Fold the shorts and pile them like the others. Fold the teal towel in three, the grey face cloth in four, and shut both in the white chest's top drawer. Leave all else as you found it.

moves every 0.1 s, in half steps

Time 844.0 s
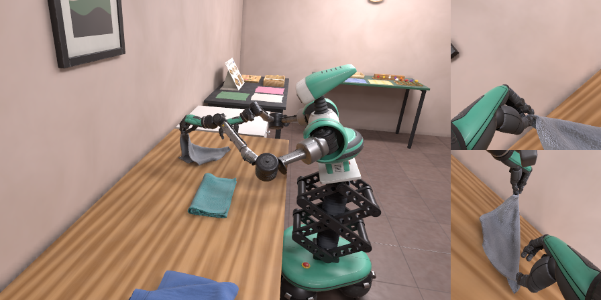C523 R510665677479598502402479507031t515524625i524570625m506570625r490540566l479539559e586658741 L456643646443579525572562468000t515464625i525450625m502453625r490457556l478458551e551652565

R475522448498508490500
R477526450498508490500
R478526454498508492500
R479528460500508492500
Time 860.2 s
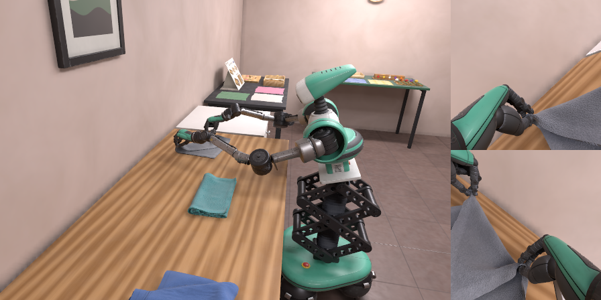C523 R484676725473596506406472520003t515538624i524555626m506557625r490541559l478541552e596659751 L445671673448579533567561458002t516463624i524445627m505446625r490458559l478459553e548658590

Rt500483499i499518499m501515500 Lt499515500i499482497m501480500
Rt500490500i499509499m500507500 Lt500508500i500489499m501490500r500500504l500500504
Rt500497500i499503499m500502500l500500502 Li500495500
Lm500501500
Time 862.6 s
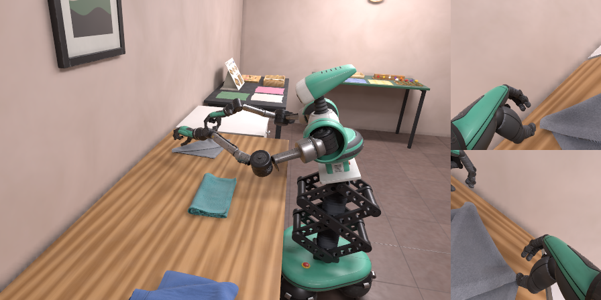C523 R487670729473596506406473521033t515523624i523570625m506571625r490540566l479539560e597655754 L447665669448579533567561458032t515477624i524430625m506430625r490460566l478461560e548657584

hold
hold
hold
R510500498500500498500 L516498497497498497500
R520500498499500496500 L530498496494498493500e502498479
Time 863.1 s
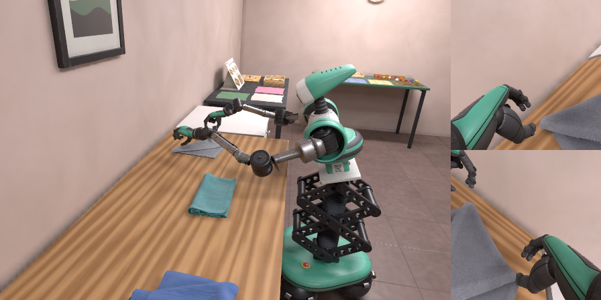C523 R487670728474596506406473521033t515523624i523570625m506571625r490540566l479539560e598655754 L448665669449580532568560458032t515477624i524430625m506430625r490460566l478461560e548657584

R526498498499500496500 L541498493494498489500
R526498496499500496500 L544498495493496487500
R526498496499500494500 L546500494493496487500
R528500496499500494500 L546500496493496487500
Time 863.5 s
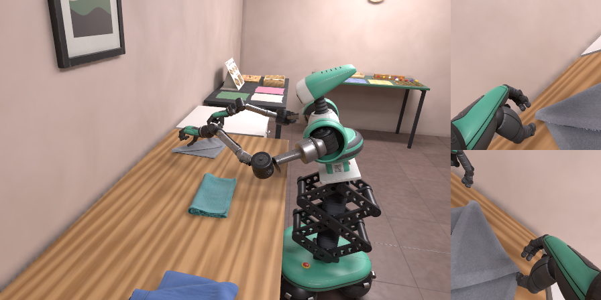C523 R492670728476597505405476521033t515523624i523570625m506571625r490540566l479539560e600655756 L456665668454585527573553457032t515477624i524430625m506430625r490460566l478461560e548658580

R530500498499500494500 L546500494493496485500
R530500496499500494500 L548502496491496486500
R530498498498500492500 L550502493491496486500
R530498496498498492500 L550504495491496486500
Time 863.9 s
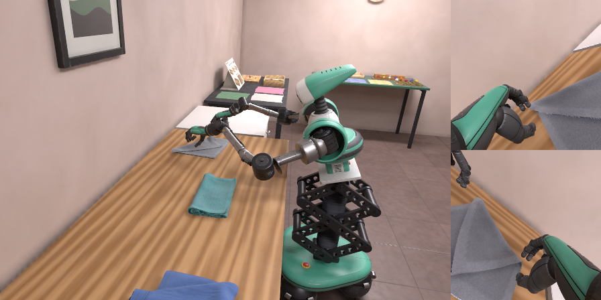C523 R498670727481598504404480521033t515523624i523570625m506571625r490540566l479539560e603655758 L466666666462590521579543456032t515477624i524430625m506430625r490460566l478461560e549658577

R530500496498500492500 L550504495492496483500
R530502496498500492500 L553506497492496483500e498492492
R532506495498500492500 L554508496492496483500
R532510497499500494500 L556512496490496484500
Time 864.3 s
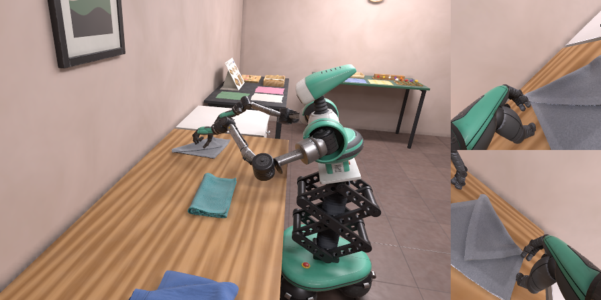C523 R504670726486599503403485521033t515523624i523570625m506571625r490540566l479539560e606655760 L477668665472595515584532457032t515477624i524430625m506430625r490460566l478461560e549657575

R530514496499500494500e519494512 L554516496490496484500
R528516496498500492500 L551518497492496483500
R524518497498500492500 L545520499492496483500
R522520495498500492500 L539522500493496485500
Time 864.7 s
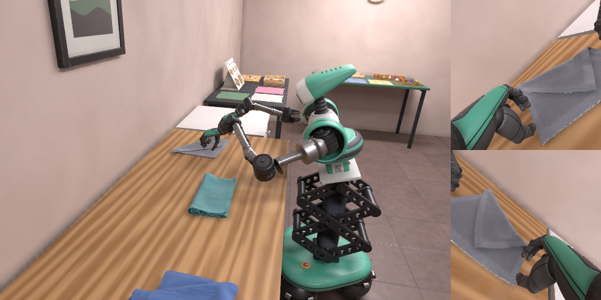C523 R510674726490599502403490521033t515523624i523570625m506571625r490540566l479539560e609654762 L488672664482598509588520458032t515477624i524430625m506430625r490460566l478461560e549658575

R518522496499500494500 L529524502493496487500
R514526497 L521528502493496487500
R510532498 L515532503493498487500
R506534499 L511534502496500489500
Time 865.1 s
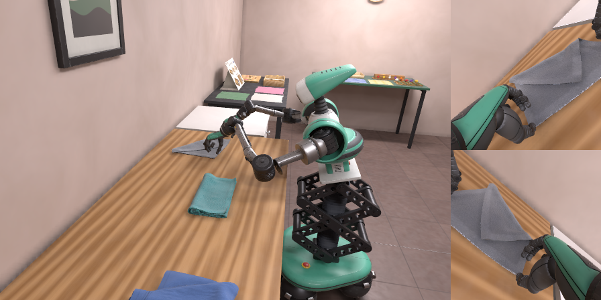C523 R513679725493600502403492521033t515523624i523570625m506571625r490540566l479539560e611656762 L493678664491600504591510459032t515477624i524430625m506430625r490460566l478461560e549659577

R504524499 L504524501
hold
R500500500
hold
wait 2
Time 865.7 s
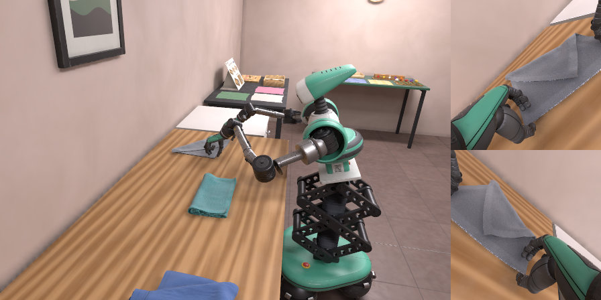C523 R514682725493600501403493521033t515523624i523570625m506571625r490540566l479539560e612657762 L494681664494600503591507459032t515477624i524430625m506430625r490460566l478461560e550660577

R500502498 L500504500
R500508498 L500508500
R500512498 L500510500
R500510498 L500510500
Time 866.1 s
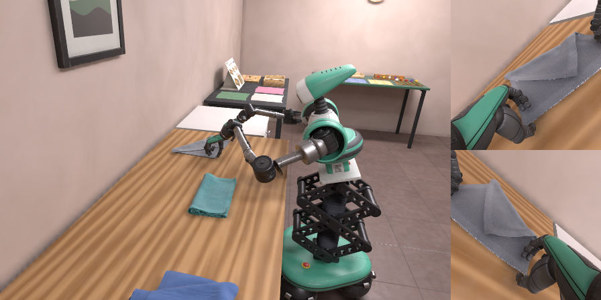C523 R514683725493600502403493521033t515523624i523570625m506571625r490540566l479539560e612657762 L494682664493600503591507459032t515477624i524430625m506430625r490460566l478461560e550661577

R500508498 L500508500
R500508498 L500508500
R500508500500500498500m500499500 L500508500
hold
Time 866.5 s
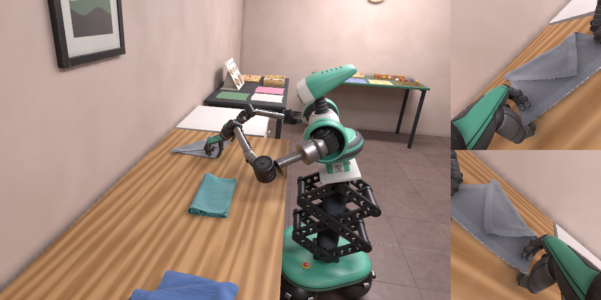C523 R514684724493600501403492521032t514523624i523570625m506571625r490540566l479539560e612657762 L494682664493600503591508459032t515477624i524430625m506430625r490460566l478461560e550661577

Lm500500501
Rt501500501 L500506500
Lt500500501
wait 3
Rt501499500 Lt500501500
hold
Rt502499500 Li500501500
R498506498t501505500i500496500m500495500 L498506500t500495500i500505500m500506500
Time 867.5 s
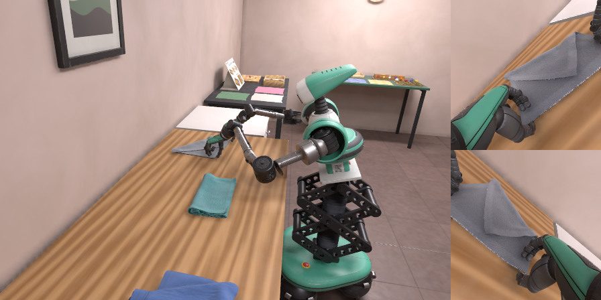C523 R514684724493600501403493521032t515524624i523570625m506570625r490540566l479539560e612657762 L494682664493600503591507459031t515476624i524430625m506430626r490460566l478461560e550661577

R496506499 L494506501
R492506502t500505500i500496500m500495500 L492506502t500494500i500505500m500506500
R492506502t500506500i500496500m500495500 L492506502t500494500i500505500m500506500
R492506502i500496500m500495500 L492506502t500495500i500505500m500506500
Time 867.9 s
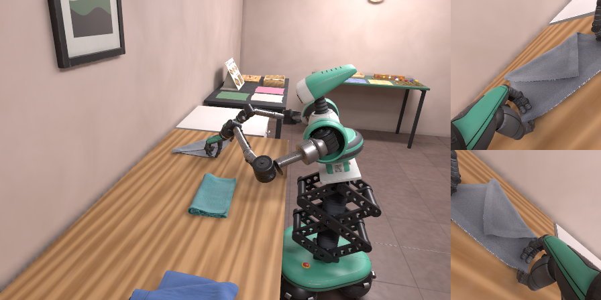C523 R513684725493600501403493521023t515527625i523565625m506564625r490540566l479539560e612657762 L493682665493600503591507459020t515471625i524436626m506437626r490460566l478461560e550661578

R492506502t500506500i500496501m500495500 L492506502t500494500i500505500m500506500
R490506502t500506500i500496501m500495500 L493506504t500494500i500506500m500506500
R492506502t500506500i500495500m500495500 L492506502t500494500i500505500m500506500
R492506502t500507500i500494500m500495500 L494508501t500494500i500506500m500506500
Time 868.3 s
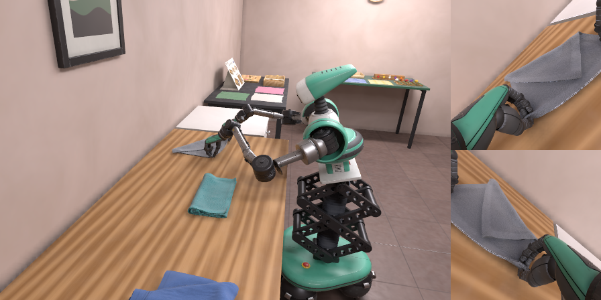C523 R511684725493600501403493521010t515533625i523558626m506557626r490540566l479539560e611658761 L491682665493600503591508459005t515464625i524443626m507445626r490460566l478461560e550661579

R492506502t500508499i500494500m500495500 L494508501t500494500i500506500m500506500
Rt500509499i500494500m500494500 L494508501t500492499i500506499m500506499
R496506501t500509499i500493499m500494499 Lt500493499i500507499m500501499
R496508501t500505499i500493499m500498499 L498508500t500495498
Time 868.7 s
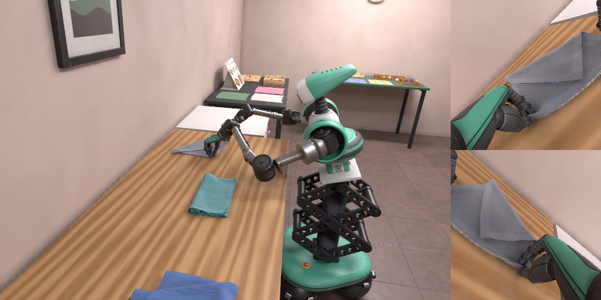C523 R510684725493600501403493521004t515534626i524553626m507553626r490540566l479539560e610658761 L490682666493600503591508459002t515464626i525447626m507447626r490460566l478461560e550660579

Rt500510497i499496499m500496498 Lt501486496i498506498m499506498l500500499
R498508500t501519494i498494497m499493497r500501498l500500498 Lt501478492i497508496m499510496r500500497l501500497
Rt502526491i497491496m499490495r500500497l500500497 Lt502472489i496511495m498513494
Rt503526490i497489495m499490495r500500497l501500497 Lr500500497l501500497
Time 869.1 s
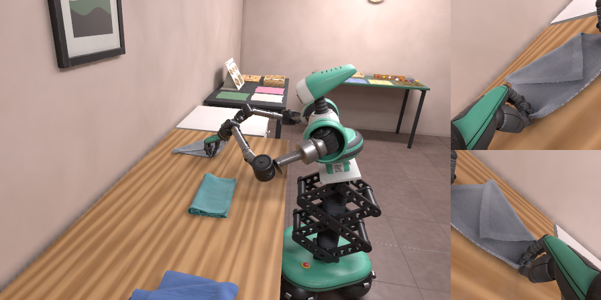C523 R510684725493600501403493521000t515538625i523552626m507551625r490540564l479539557e610658761 L490682666493600503591508459000t514463626i525447626m505448626r490460563l479461557e550660579

Rr500500497l501501497 Lr500500497l501500498
Rr500500497 Ll500500498
Rr500500497l500500498 Lr500500497l500500498
Rr500500497l500500498 Ll500500498
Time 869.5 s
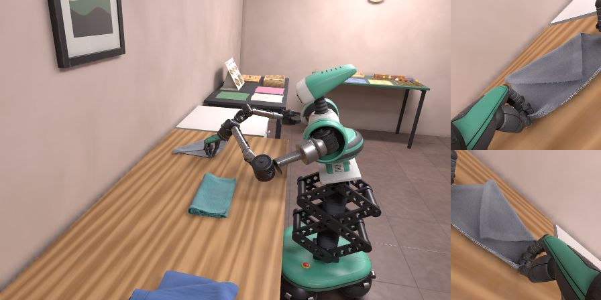C523 R510684725493600501403493521000t515538625i523551626m507551625r490540560l479540554e610658761 L490682666493600503591508459000t514463625i524447626m504448626r490460560l479461554e550660579

R500504500l500500498 L498506500r500499497l500499498
R500498500r500501498l500501498 L498498500497498497500l500499498
R500488500r500501498l500501498 L500490500r500499498l500499498
R500480498500498500500 L500482500r500499498
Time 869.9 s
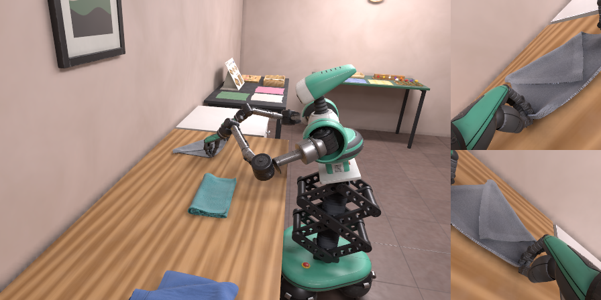C523 R510683725493600501403493521000t515539625i523551626m507551625r490541557l479541552e609658761 L490681666495600502591506460000t514463625i524447626m504448626r490459557l478459552e549660580

R500474498500498502500r499501499l500501499 L500474500500500502500l500499499
R500472498501498504500 L500470500503500505500r499499499
R500472498501498506500r500501499 L500472500503500505500t504475490r499498499
R498472498502496508500r500502499 L498472498503500505500
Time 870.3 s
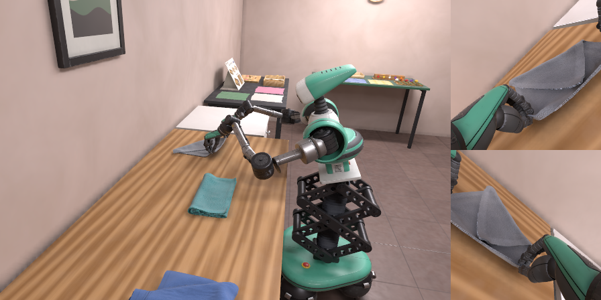C523 R509677725490599502402490519000t515539625i523551626m507551625r490542556l478541551e609656761 L490676666492600504591509460000t513462625i524447626m504448626r490458556l478458551e549658580

R496472499502496508500 L498472500504500507500
R496474499501496506500 L498472500502500508500
R494474499501496506500 L496474501501500506500
R494476499501496506500 L496476499503500505500
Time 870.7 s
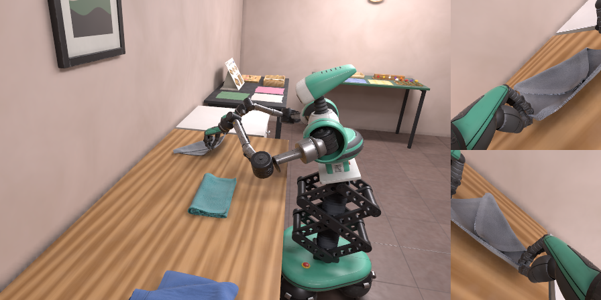C523 R508672725485599503402485516000t515539625i523551626m507551625r490543556l478541551e609655761 L489670666487599505590514460000t513462625i524447626m504448626r490457556l478458551e548657580

R494480499501498506500 L496480499
R496488499
L500494500500500502500
hold
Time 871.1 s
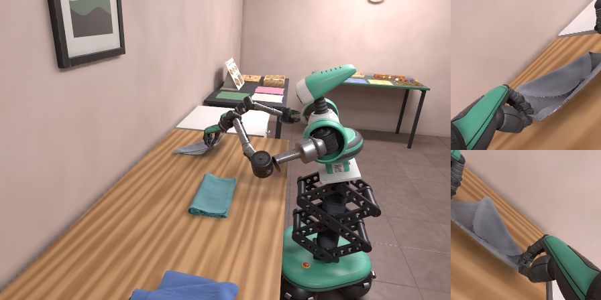C523 R507670725484599503403483516000t515539625i523551626m507551625r490543556l478541551e608655761 L488668666485599506590516460000t513462625i524447626m504448626r490457556l478458551e548656580

hold
R502500500
hold
R500492500500500502500 L500494500
R496482499501498504500 L498482498500500502500
R493470497501498504500 L495470497503500503500
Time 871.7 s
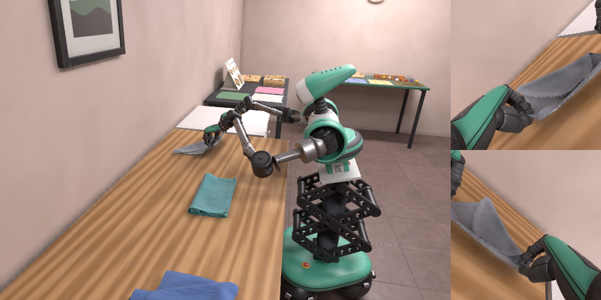C523 R507669725483598503403483516000t515539625i523551626m507551625r490543556l478541551e608654761 L488667666485599506590516460000t513462625i524447626m504448626r490457556l478458551e548656580

R491466498501498504500 L495466495503500505500
R491464496501498504500 L494464493
R489464496499498506500 L492464493501500504500
R489462496499500506500 L492464493503500505500e495480495
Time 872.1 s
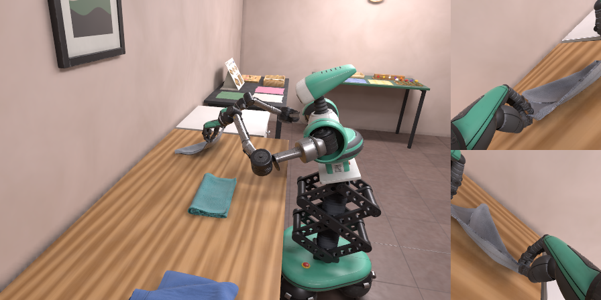C523 R505661724479598503403479514000t515539625i523551626m507551625r490543556l478541551e606653760 L487660665482598508590520460000t513462625i524447626m504448626r490457556l478458551e547653579

R489460496501500506500 L492462493503500505500
R489460494501498506500 L492460491503500505500
R487460495501498506500 L490460492501498506500
R487460495501498506500 L488460492501498506500
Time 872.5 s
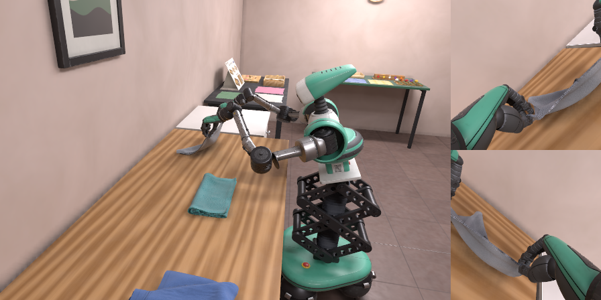C523 R502653723475597503404475513000t515539625i523551626m507551625r490543556l478541551e602651759 L485652664478597510589524461000t513462625i524447626m504448626r490457556l478458551e546650579

R487458495501498506500e485482495 L488458492503500505500
R486458493501498506500 L488458492503500505500
R484458491499498506500 L488458490503500505500
R482458492499498506500 L488460490501498506500
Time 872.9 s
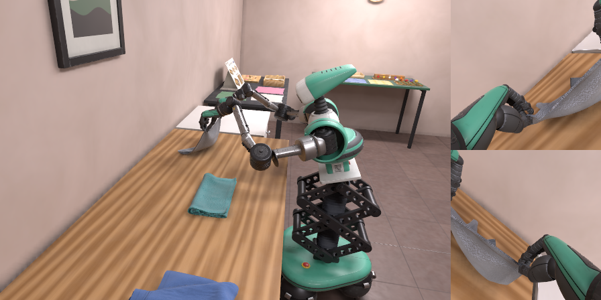C523 R499645722472596504405471512000t515539625i523551626m507551625r490543556l478541551e598648757 L482644662474596511588528462000t513462625i524447626m504448626r490457556l478458551e545647579

R482458494501498506500 L485458489503498505500
R482458492501496506500 L485456489503500505500
R481458490501496506500 L485458489503500505500
R481458488499498506500 L485458489501498506500
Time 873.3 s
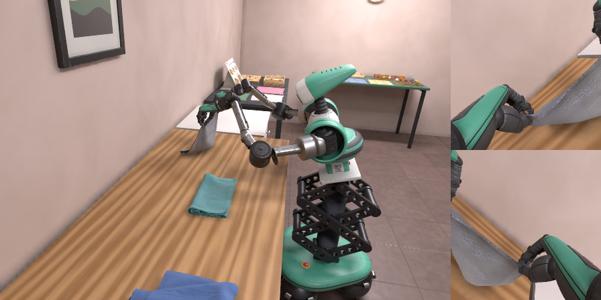C523 R495637720468595503406468509000t515539625i523551626m507551625r490543556l478541551e594645755 L479635660471595513587532463000t513462625i524447626m504448626r490457556l478458551e545643579

R481458490501498506500 L483460489501498506500
R481460490501498506500 L483460487501500506500
R481460490501498506500 L483460489503500505500
R481460490499496506500 L485460489503498505500
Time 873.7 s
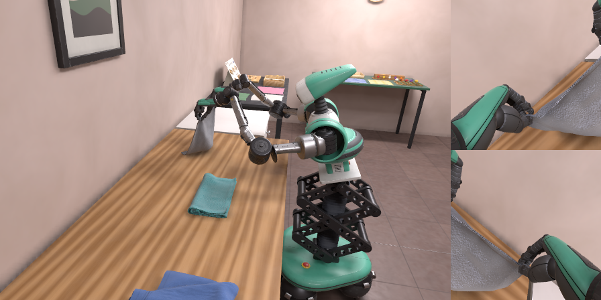C523 R490629718464593503407464508000t515539625i523551626m507551625r490543556l478541551e590641751 L475627658467593514586536464000t513462625i524447626m504448626r490457556l478458551e544640580

R482460492499496506500 L486460491
R484462491499498506500 L485460489501500506500
R484462491501498506500 L486462491501500506500
R484462491501498506500 L485464489501500506500
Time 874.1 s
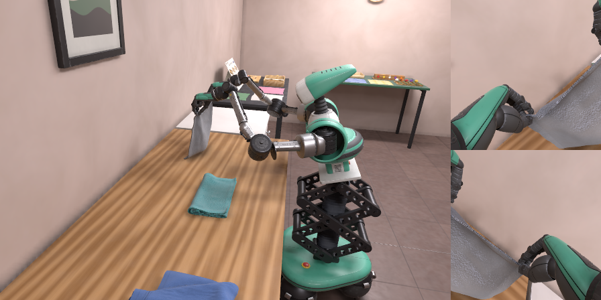C523 R487621716461592502408461506000t515539625i523551626m507551625r490543556l478541551e586638748 L472619656464592515585539465000t513462625i524447626m504448626r490457556l478458551e544636581

R484464493501498506500 L486464491503500503500
R486466493499498506500 L488466492503500503500e500478500
R486466493 L489466494501500504500
R486468493501498504500 L488468492501500504500
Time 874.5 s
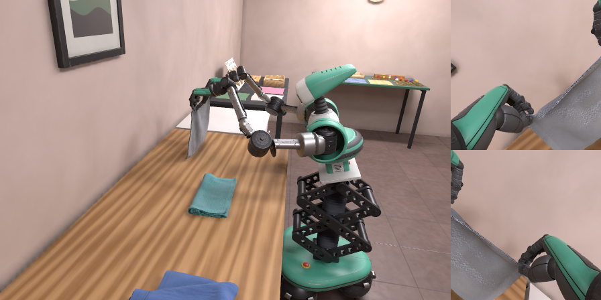C523 R483614715458591502410458505000t515539625i523551626m507551625r490543556l478541551e583634745 L469613654461591516584542465000t513462625i524447626m504448626r490457556l478458551e544632581

R486470493501498504500 L488470492501500504500
R489478494501498504500 L490478494501500504500
R495486497 L495486497
hold
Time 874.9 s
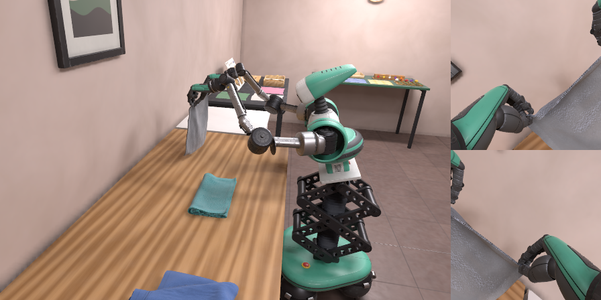C523 R481609713456590502410456503000t515539625i523551626m507551625r490543556l478541551e581632743 L467608653460590516583544466000t513462625i524447626m504448626r490457556l478458551e544630582

hold
hold
hold
hold
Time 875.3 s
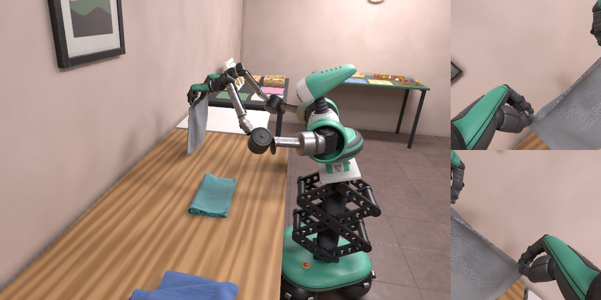C523 R481609713456590502410456503000t515539625i523551626m507551625r490543556l478541551e581632743 L467608653459590516583544466000t513462625i524447626m504448626r490457556l478458551e544630582

hold
hold
hold
hold
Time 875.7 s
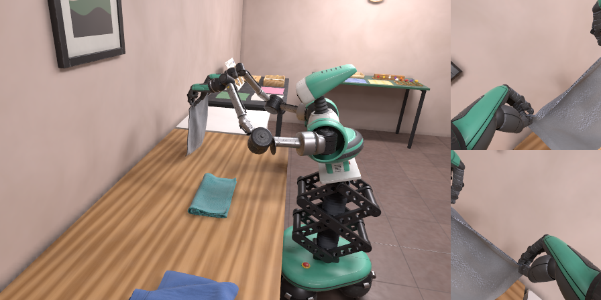C523 R481609713456590502410456503000t515539625i523551626m507551625r490543556l478541551e581632743 L467608653459590516583544466000t513462625i524447626m504448626r490457556l478458551e544630582

hold
hold
hold
hold
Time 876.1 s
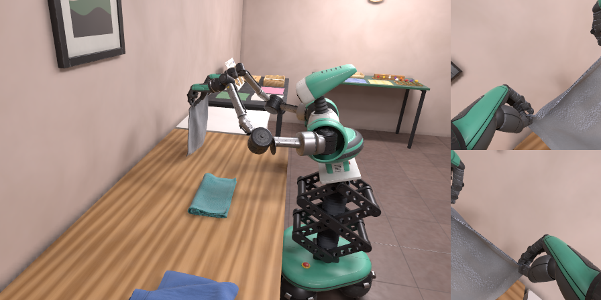C523 R481609713456590502410456503000t515539625i523551626m507551625r490543556l478541551e581632743 L467608653459590516583544466000t513462625i524447626m504448626r490457556l478458551e544630582

hold
hold
hold
hold
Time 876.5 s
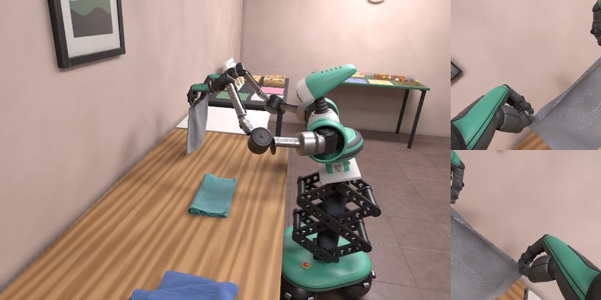C523 R481609713456590502410456503000t515539625i523551626m507551625r490543556l478541551e581632743 L467608653459590516583544466000t513462625i524447626m504448626r490457556l478458551e544630582

hold
hold
hold
hold
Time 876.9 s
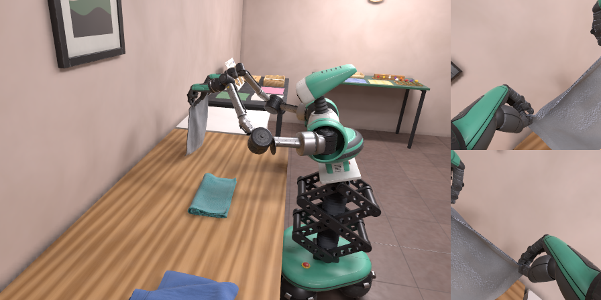C523 R481609713456590502410456503000t515539625i523551626m507551625r490543556l478541551e581632743 L467608653459590516583544466000t513462625i524447626m504448626r490457556l478458551e544630582

hold
hold
hold
hold
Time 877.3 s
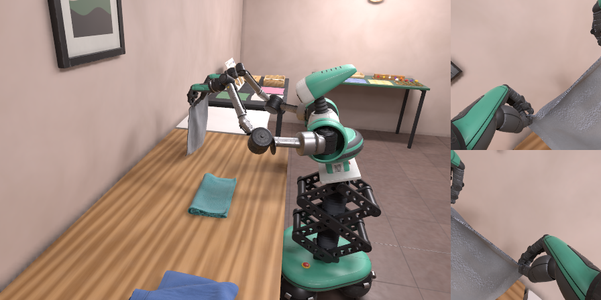C523 R481609713456590502410456503000t515539625i523551626m507551625r490543556l478541551e581632743 L467608653459590516583544466000t513462625i524447626m504448626r490457556l478458551e544630582

hold
hold
hold
hold
R502504500500500498500 L504510499
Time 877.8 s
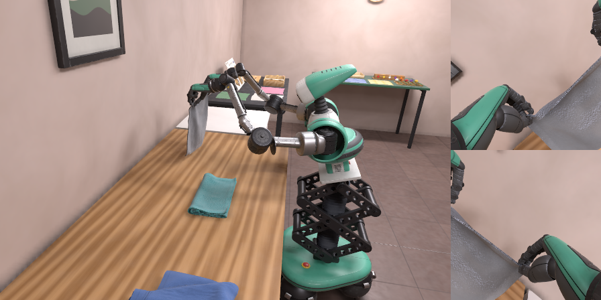C523 R481609713456590502410456503000t515539625i523551626m507551625r490543556l478541551e581632743 L467608653459590516583544466000t513462625i524447626m504448626r490457556l478458551e544630582

R504510501 L508520498500500498500
R506514499499500496500 L510524498
R510514498 L512520497501500496500
R516514497500500498500 L517520494
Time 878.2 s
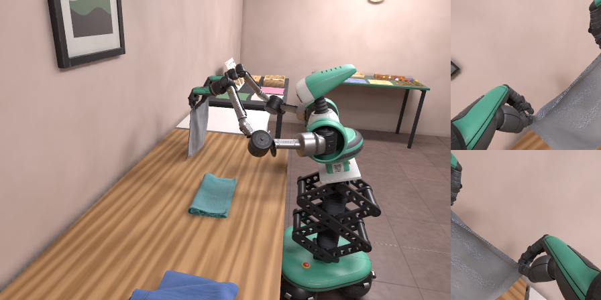C523 R482612713458591502409458504000t515539625i523551626m507551625r490543556l478541551e582633744 L469612653461590517584543466000t513462625i524447626m504448626r490457556l478458551e544633580

R522514497500500498500e512506516 L521516493499500496500
R525514495499500496500 L525514495
R529514494 L528512496
R531514493501500496500 L529512494497500497500
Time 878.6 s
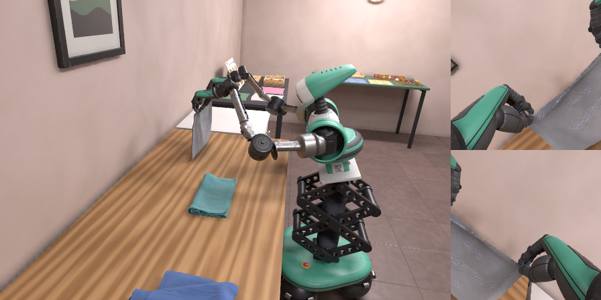C523 R487615712459591501409459504000t515539625i523551626m507551625r490543556l478541551e584635747 L474616652462591516584541465000t513462625i524447626m504448626r490457556l478458551e544636577

R531512493501498496500 L531510493
R531510493501498494500 L533512493499502494500
R531512493 L533512493
R533510493499498496500 L531512491499502496500
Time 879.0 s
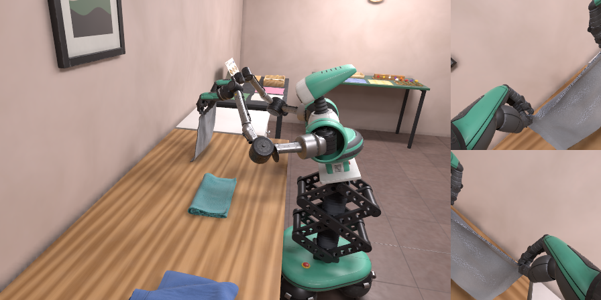C523 R493618711462592501408462503000t515539625i523551626m507551625r490543556l478541551e587637749 L480618650465592515585538464000t513462625i524447626m504448626r490457556l478458551e545638574

R533512493499498496500 L531512493497502497500e504502483
R531514493499498494500 L529514494497502495500
R527518494 L529516494
R525520495501500496500 L527520494499500496500
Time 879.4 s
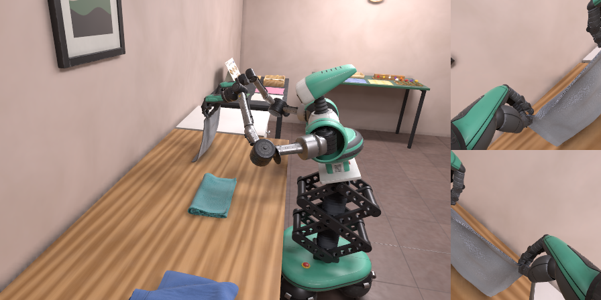C523 R499621710464593500407464502000t515539625i523551626m507551625r490543556l478541551e589639752 L486622649467593515586536463000t513462625i524447626m504448626r490457556l478458551e546639571

R525524495501500496500 L527522494499500496500
R525524495501498496500 L525524495499502494500
R525526495499498496500 L525526495
R525528495499498496500 L523528495497502497500
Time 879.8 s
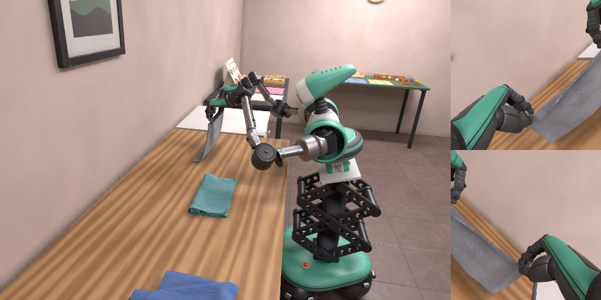C523 R504625709466594501406466501000t515539625i523551626m507551625r490543556l478541551e592642754 L491626648470594514586533462000t513462625i524448626m504448626r490457556l478458551e547642568

R523528495499500496500 L523528495497500497500
R523530495501500496500 L523530495497500497500
R522530495501500496500e519508514 L522530495499500496500
R522530495499498496500 L522530495499502496500
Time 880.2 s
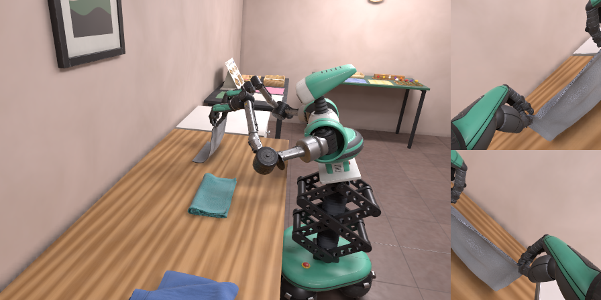C523 R509632707469595501405469501000t515539625i523551626m507551625r490543556l478541551e596644756 L496633647472595513587531462000t513462625i524448626m504448626r490457556l478458551e549646565

R522526495499498496500 L522528495499502496500
R520528496499498494500 L522526495497502497500
R520526496 L520526496497500495500
R518526496501500496500 L518526496
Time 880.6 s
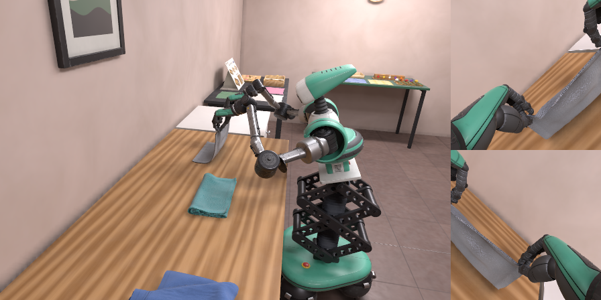C523 R513638706472596499404472500000t515539625i523551626m507551625r490543556l478541551e599646758 L500639646475596512587528460000t513462625i524448626m504448626r490457556l478458551e551648563

R518526496501500496500 L518528496499500494500
R518526496501498494500 L518526496499502496500
R518526496 L518526496497502497500
R516524497499500496500 L516524497497502497500
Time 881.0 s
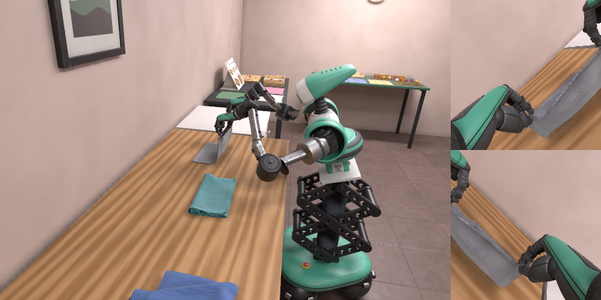C523 R517644706475597500403475499000t515539625i523551626m507551625r490543556l478541551e602648759 L504644645477597511588525459000t513462625i524448626m504448626r490457556l478458551e552651560

R516524497499500496500 L516524497
R514524497501498494500 L514524497499500496500e508504488
R514524497 L514524497497500497500
R514524497499500496500 L514522497497500497500
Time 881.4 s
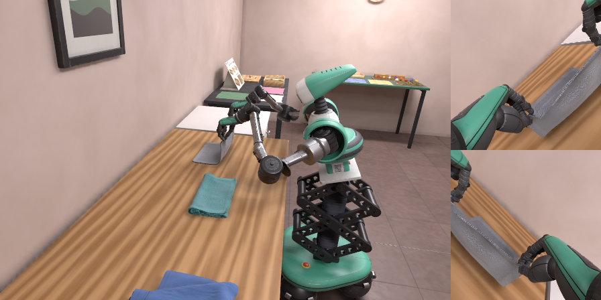C523 R520649705478598500402478499000t515539625i523551626m507551625r490543556l478541551e604650760 L506649645480597510588522459000t513462625i524448626m504448626r490457556l478458551e554652558

R512522497499500496500 L514520497499502496500
R508512498 L508512498
hold
L500500500
